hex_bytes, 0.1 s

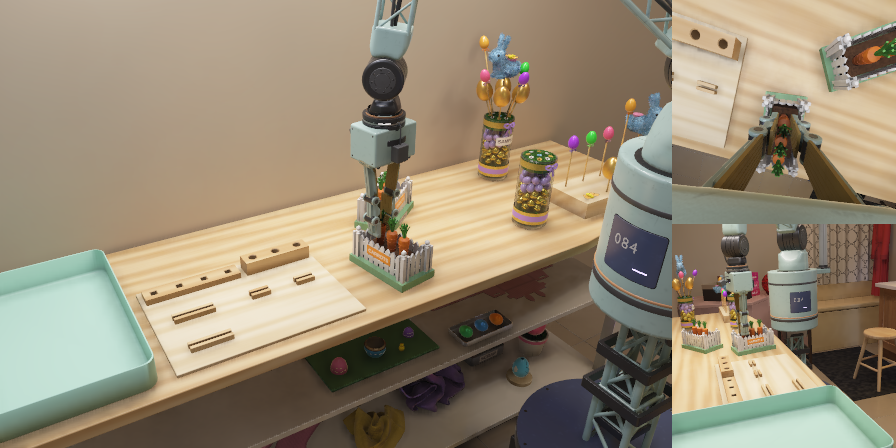R 98 682 1246, 0 100 0, 77 0 63, 23. Base. Camera 1543, 0 48 88, 100 0 0

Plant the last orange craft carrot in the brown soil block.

8067F6808800800800E42800800800
